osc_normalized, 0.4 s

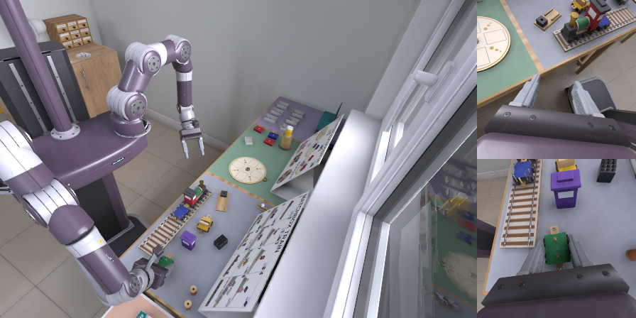R 459 10 21, -24 64 -73, 94 34 0, 47. L 153 410 75, 62 -29 -73, -43 -90 0, 64. Base. Camera 848 -166 891, -44 59 -68, 74 67 9

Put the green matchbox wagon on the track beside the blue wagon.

[-0.064, 0.064, 0.261, -0.001, -0.003, -0.032, 0.09, 0.000, 0.000, 0.000, 0.000, 0.000, 0.000, -0.36, 0.000, 0.000, 0.000]
